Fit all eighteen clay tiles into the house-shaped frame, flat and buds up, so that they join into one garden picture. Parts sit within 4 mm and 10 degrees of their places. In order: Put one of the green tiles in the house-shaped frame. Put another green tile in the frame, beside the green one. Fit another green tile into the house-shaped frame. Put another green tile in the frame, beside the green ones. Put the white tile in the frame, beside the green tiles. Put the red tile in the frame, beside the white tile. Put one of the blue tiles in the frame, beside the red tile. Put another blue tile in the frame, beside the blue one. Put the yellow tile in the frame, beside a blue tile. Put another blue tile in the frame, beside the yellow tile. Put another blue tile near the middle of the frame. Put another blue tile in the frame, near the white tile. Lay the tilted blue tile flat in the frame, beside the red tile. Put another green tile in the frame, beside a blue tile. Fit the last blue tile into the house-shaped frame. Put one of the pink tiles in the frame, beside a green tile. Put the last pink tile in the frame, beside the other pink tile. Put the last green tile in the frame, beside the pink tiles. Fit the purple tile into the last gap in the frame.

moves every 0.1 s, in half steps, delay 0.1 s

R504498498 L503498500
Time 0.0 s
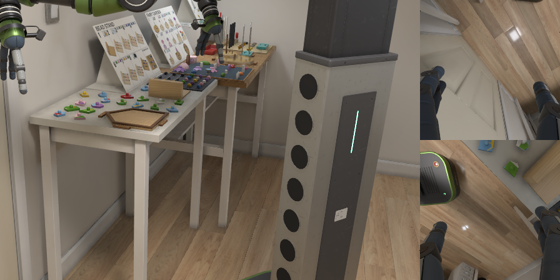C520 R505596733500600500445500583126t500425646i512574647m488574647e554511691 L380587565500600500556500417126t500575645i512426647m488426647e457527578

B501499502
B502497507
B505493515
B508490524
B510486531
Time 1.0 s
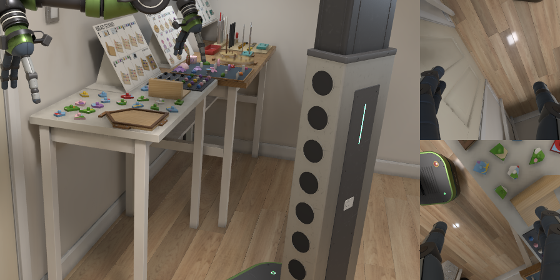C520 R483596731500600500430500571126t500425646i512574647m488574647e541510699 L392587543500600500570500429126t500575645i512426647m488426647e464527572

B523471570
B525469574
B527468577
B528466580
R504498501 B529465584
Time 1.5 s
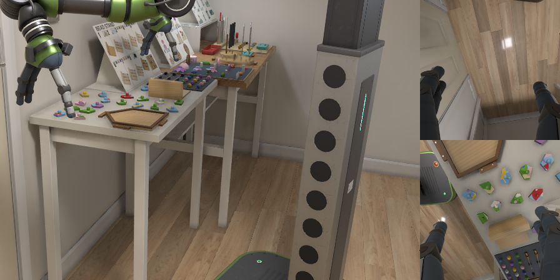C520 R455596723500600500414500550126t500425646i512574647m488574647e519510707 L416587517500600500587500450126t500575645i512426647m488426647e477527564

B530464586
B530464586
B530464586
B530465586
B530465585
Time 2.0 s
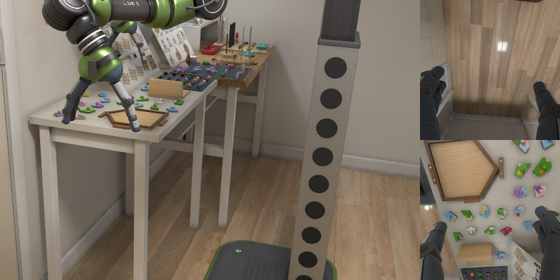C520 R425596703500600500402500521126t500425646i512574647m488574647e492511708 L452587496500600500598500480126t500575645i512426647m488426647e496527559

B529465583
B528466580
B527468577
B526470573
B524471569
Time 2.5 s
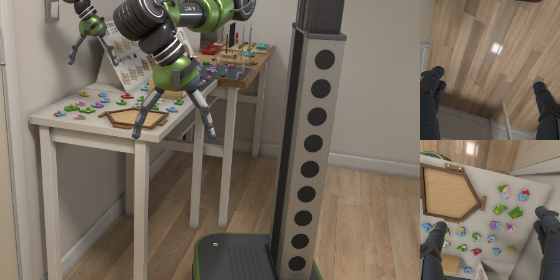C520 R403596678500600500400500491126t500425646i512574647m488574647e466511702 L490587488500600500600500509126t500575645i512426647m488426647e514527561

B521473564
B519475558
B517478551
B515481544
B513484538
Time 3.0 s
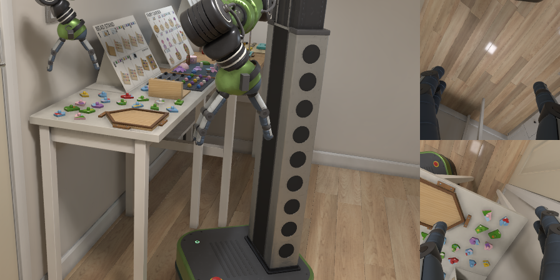C520 R393596655500600500405500470126t500425646i512574647m488574647e448511692 L519587488500600500595500530126t500575645i512426647m488426647e526527565

B510487531
B507490523
B505494514
B502497507
hold
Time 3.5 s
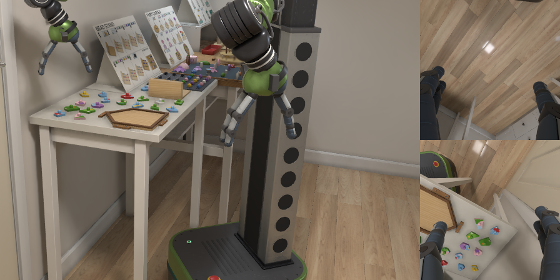C520 R390596645500600500408500462126t500425646i512574647m488574647e441511686 L530587490500600500592500539126t500575645i512426647m488426647e532527568

hold
L502496504
hold
hold
hold
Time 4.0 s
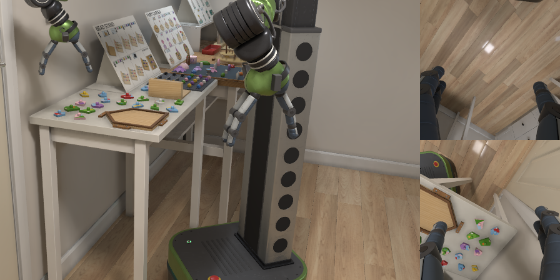C520 R390596645500600500408500462126t500425646i512574647m488574647e441511686 L531587490500600500592500539126t500575645i512426647m488426647e532527568

hold
hold
hold
hold
hold
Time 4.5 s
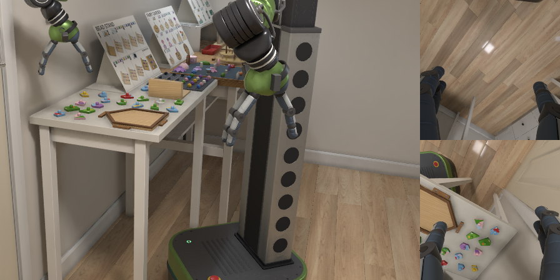C520 R390596645500600500408500462126t500425646i512574647m488574647e441511686 L530587490500600500592500539126t500575645i512426647m488426647e532527568

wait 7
R502500504499498502500t500506500i500494500m500494500
R499504504496496502500t500512500i500488500m500488500
R498508503495494504500t500511500i500489500m500489500
R496512505492490507500t500511499i500490499m500490499
R494518505490486507500t500511499i500489499m500489499
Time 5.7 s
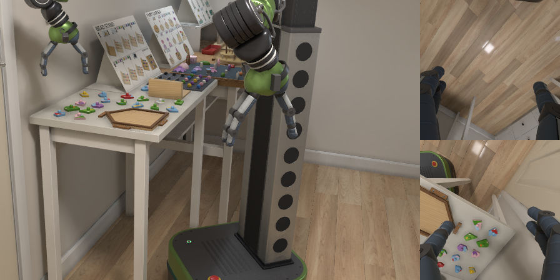C520 R390597645499600498409498460108t500437646i512562647m488562647e441511686 L530587490500600500592500539126t500575645i512426647m488426647e532527568

R491524506487482510500t500511500i500489500m500489500
R488530506483476512500t500512500i500488500m500488500
R487536508482470517500t500513496i500487496m500487496
R486538509481464518500t500512493i500488493m500488493
R486540512480460520500t500513485i500487485m500487485
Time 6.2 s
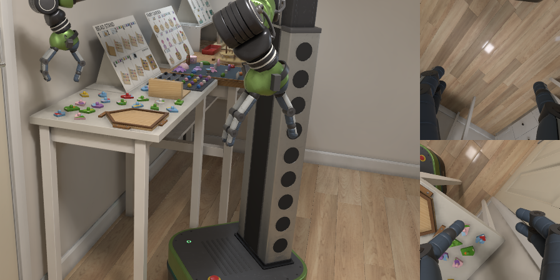C520 R387604646491599487417486446070t500455644i512543645m488543645e444517689 L530587490500600500592500539126t500575645i512426647m488426647e532527568

R488540516482456521500t500512487i500488487m500488487
R490538517483454520500t500511492i500489492m500489492
R493536520487452520500t500511497i500490497m500490497
R496534522488452519500t500510499i500488499m500488499
R501532526490450520500t500513500i500488500m500488500
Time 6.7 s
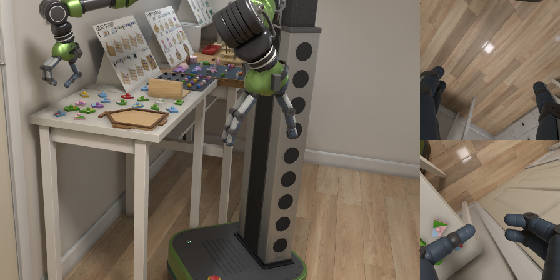C520 R384612648485594471442468425035t500473630i512525631m488525631e451525695 L530587490500600500592500539126t500575645i512426647m488426647e532527568

R503530527493450520500t500503499i500499500m500499500
R505528531496450519500t500508496i500495498m500495498
R508526533500450517500t500503500i500497500m500497500
R511526536502450517500t500507497i500494498m500494498
R511524536504450515500t500500502i500498501m500498501
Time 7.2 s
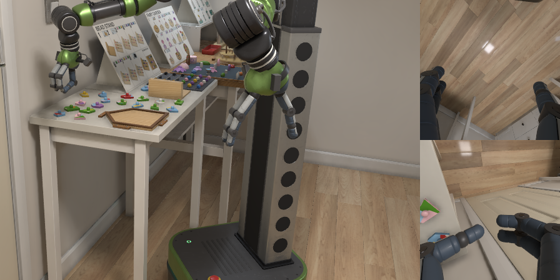C520 R385619654486591462479459411015t500484628i512516630m488516630e458533702 L530587490500600500592500539126t500575645i512426647m488426647e532527568

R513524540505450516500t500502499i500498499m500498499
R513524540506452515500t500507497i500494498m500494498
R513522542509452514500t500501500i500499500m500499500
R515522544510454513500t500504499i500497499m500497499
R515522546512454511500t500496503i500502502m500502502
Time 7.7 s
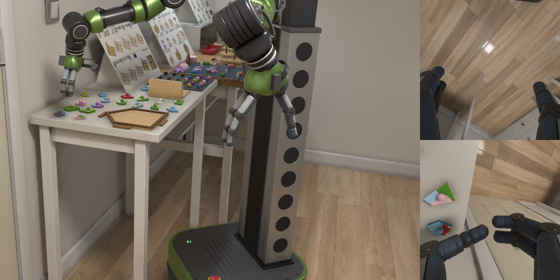C520 R387624661490592461516463408006t500489627i512512629m488512629e466538708 L530587490500600500592500539126t500575645i512426647m488426647e532527568

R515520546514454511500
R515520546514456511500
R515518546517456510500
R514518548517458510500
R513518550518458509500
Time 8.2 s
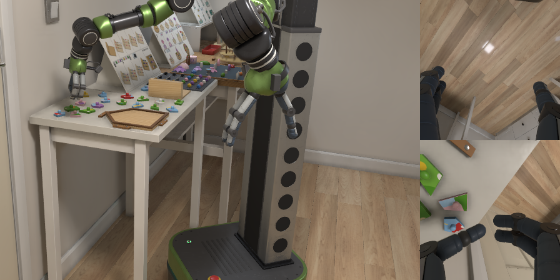C520 R390629671495595469549475416010t500486629i512513631m488513631e472542712 L530587490500600500592500539126t500575645i512426647m488426647e532527568

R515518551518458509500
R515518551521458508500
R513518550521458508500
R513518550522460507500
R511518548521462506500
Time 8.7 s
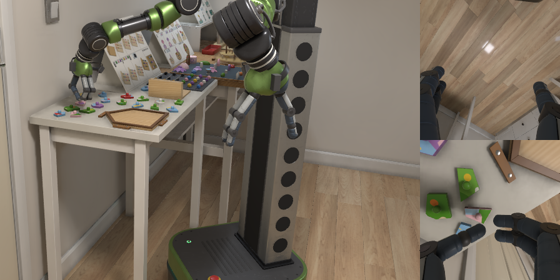C520 R393633682497598483574490433010t500486629i512513631m488513631e479544716 L530587490500600500592500539126t500575645i512426647m488426647e532527568

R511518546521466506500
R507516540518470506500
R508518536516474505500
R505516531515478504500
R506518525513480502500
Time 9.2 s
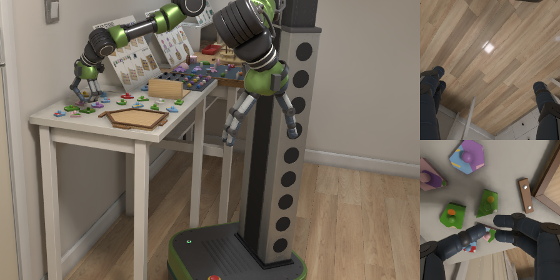C520 R395637690496600496588501452010t500486629i512513631m488513631e483545719 L530587490500600500592500539126t500575645i512426647m488426647e532527568

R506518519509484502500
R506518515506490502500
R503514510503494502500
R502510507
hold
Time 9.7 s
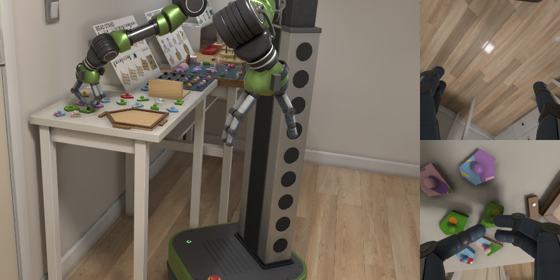C520 R396640694495600502592505460010t500486629i512513631m488513631e483546720 L530587490500600500592500539126t500575645i512426647m488426647e532527568

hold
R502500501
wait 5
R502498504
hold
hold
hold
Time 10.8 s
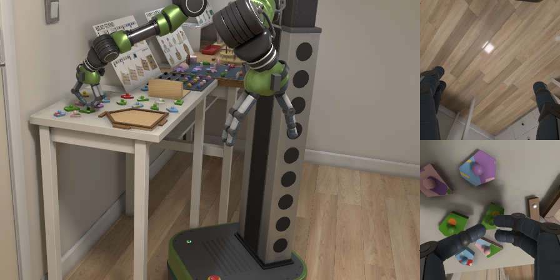C520 R396641694495600502592505461010t500486629i512513631m488513631e484546720 L530587490500600500592500539126t500575645i512426647m488426647e532527568

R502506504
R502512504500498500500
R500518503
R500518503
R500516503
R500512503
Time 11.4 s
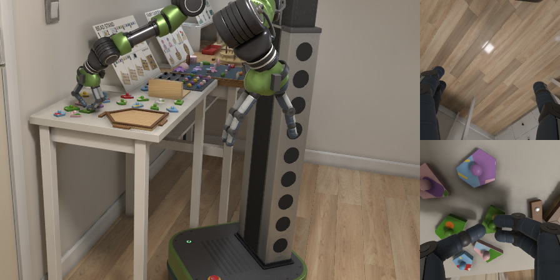C520 R396643694495600502592505461010t500486629i512513631m488513631e482545719 L530587490500600500592500539126t500575645i512426647m488426647e532527568

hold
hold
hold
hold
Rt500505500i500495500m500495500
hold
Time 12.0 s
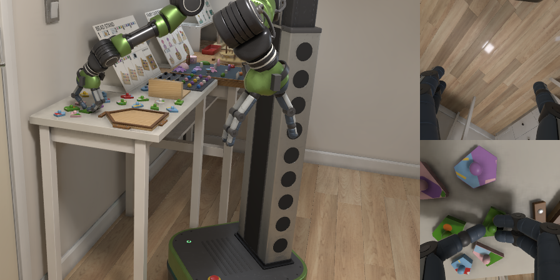C520 R396645694495600502592505462010t500486629i512513630m488513630e481545719 L530587490500600500592500539126t500575645i512426647m488426647e532527568

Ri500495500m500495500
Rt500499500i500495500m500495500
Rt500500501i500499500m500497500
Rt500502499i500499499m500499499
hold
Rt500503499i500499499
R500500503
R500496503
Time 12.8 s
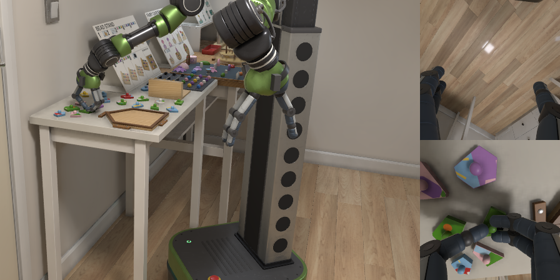C520 R396645694495600502592505462002t500490629i512508631m488509631e481545719 L530587490500600500592500539126t500575645i512426647m488426647e532527568

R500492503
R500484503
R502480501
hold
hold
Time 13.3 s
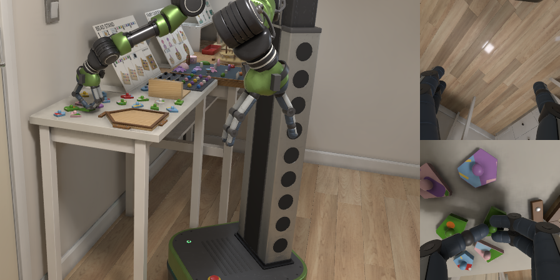C520 R396643694495600502592505461002t500490629i512508631m488509631e482545719 L530587490500600500592500539126t500575645i512426647m488426647e532527568

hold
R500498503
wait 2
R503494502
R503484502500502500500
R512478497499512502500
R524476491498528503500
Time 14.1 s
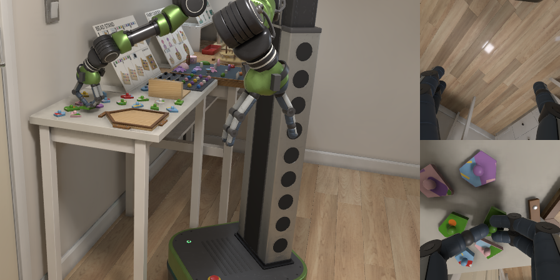C520 R396641694495600502592505461002t500490629i512508631m488509631e484546720 L530587490500600500592500539126t500575645i512426647m488426647e532527568

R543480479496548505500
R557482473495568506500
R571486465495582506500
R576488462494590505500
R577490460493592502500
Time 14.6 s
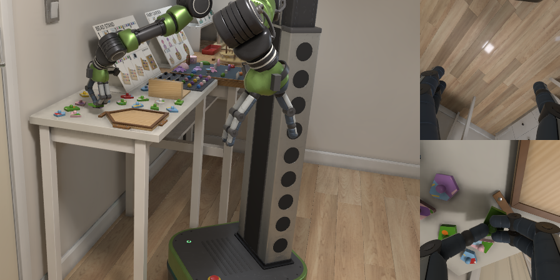C520 R406637689492600502567507426002t500490629i512508631m488509631e488546719 L530587490500600500592500539126t500575645i512426647m488426647e532527568

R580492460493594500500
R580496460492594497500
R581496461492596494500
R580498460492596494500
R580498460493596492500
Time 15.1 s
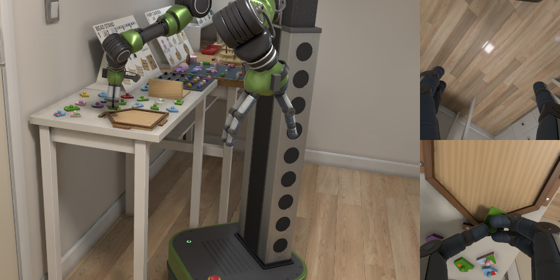C520 R423636680492600502504502400002t500490629i512508631m488509631e487546715 L530587490500600500592500539126t500575645i512426647m488426647e532527568

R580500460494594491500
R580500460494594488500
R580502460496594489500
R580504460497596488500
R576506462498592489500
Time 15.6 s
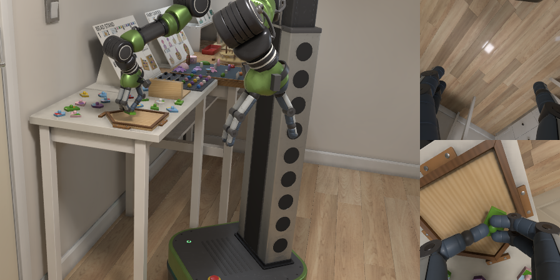C520 R440636671498600502439500421002t500490629i512508631m488509631e486545712 L530587490500600500592500539126t500575645i512426647m488426647e532527568

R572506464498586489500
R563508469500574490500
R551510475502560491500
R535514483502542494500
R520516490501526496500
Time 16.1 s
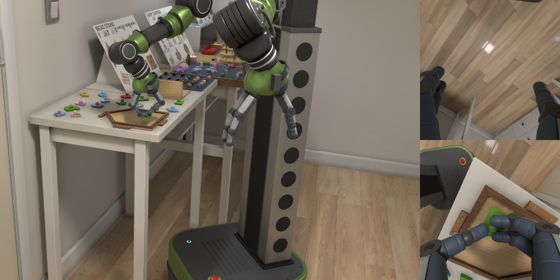C520 R454638664505600502406506466002t500490629i512508631m488509631e488546713 L530587490500600500592500539126t500575645i512426647m488426647e532527568

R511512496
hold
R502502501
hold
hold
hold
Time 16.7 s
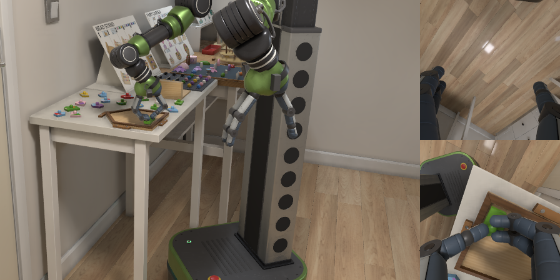C520 R456640662507600502404507473002t500490629i512508631m488509631e487545713 L530587490500600500592500539126t500575645i512426647m488426647e532527568

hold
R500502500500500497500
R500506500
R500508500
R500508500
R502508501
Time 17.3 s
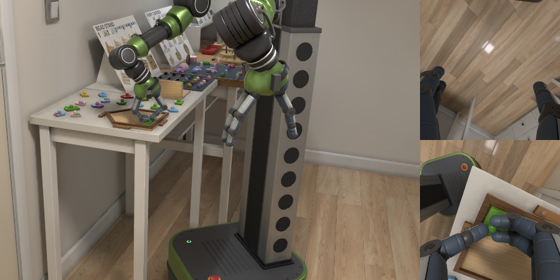C520 R455641662508600502404508473002t500490629i512508631m488509631e486545712 L530587490500600500592500539126t500575645i512426647m488426647e532527568

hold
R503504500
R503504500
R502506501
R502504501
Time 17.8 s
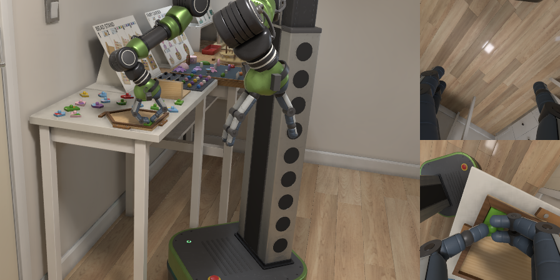C520 R456643662508600502404509473002t500490629i512508631m488509631e485545711 L530587490500600500592500539126t500575645i512426647m488426647e532527568

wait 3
Rt500500499i500500499m500500499
Rt500498500i500503500m500503500
Rt500496500i500504500m500504500
Ri500504501m500504501
Rt500497501i500504501m500504501
Rt500499500
R500498503i500503501m500503501
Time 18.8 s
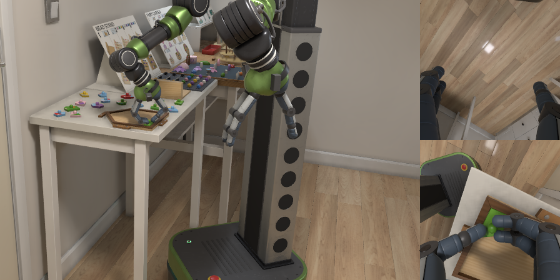C520 R456643662508600502404508473009t500486630i512512630m488513630e485545710 L530587490500600500592500539126t500575645i512426647m488426647e532527568

R500492503
R500482503
R501472508499502502500m500500501
R499464529498506503500i500499500m500499500
R497460558496514505500
R496462596494520505500
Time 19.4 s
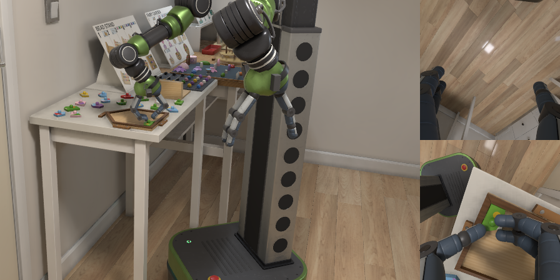C520 R456639663507600501404507474011t500486629i512514631m488514631e488546714 L530587490500600500592500539126t500575645i512426647m488426647e532527568

R499470626492526507500
R505478648494530508500
R515486658497532508500
R528492660500530507500
R539498659502528507500
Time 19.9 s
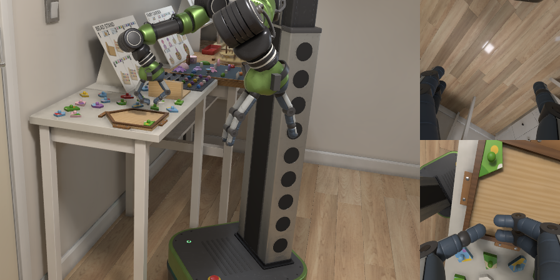C520 R455633688503600495400502492010t500486629i512513631m488514631e506548731 L530586491500600500592500539126t500575645i512426647m488426647e532527568

R551504655505524504500
R561510653507522500500
R570516644510518497500
R573522629508514496500
R568528606508508493500
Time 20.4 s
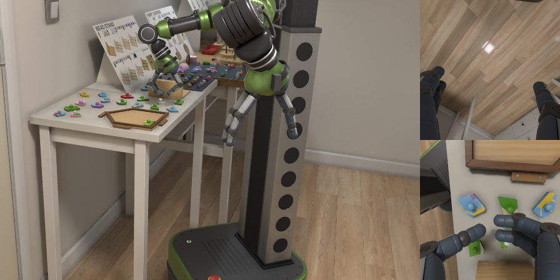C520 R466633720500600497401500510010t500486629i512513631m488514631e527545731 L531587490500600500592500539126t500575645i512426647m488426647e532526568

R559532581503504492500
R541530553503502492500
R523526532
R511518516
hold
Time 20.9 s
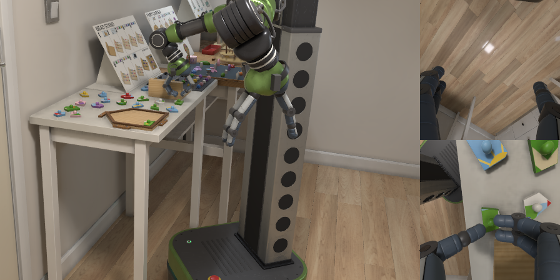C520 R477639736504600499401505515010t500486629i512513631m488514631e530543722 L530587490500600500592500539126t500575645i512426647m488426647e532526568

hold
hold
R500502503
R500508503
R499516504
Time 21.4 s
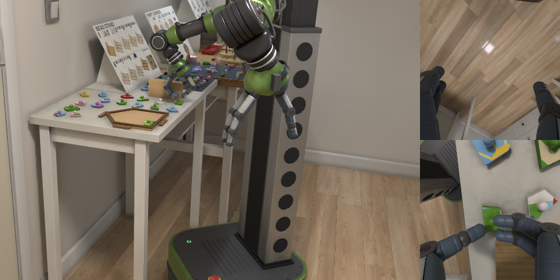C520 R477641737505600500401505515010t500486629i512513631m488514631e530544722 L530587490500600500592500539126t500575645i512426647m488426647e532526568

R501520506
R502520504
R500516503
R500512503
hold
